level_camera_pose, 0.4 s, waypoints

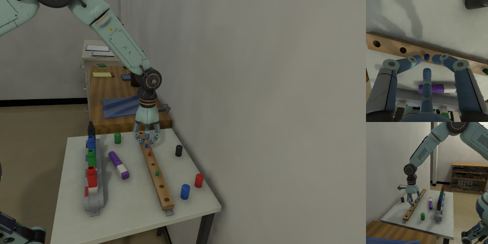R -93 461 712, 1 100 0, 12 0 -99, 24, tips 0 -20 147, 17 10 147, -17 10 146. Base. Camera 519, 5 46 89, 99 -11 0
R477615428501600500512500401024t500500500i500500500m500500500 B500500500

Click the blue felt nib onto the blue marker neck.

R477621428501600500512500401024i501500499
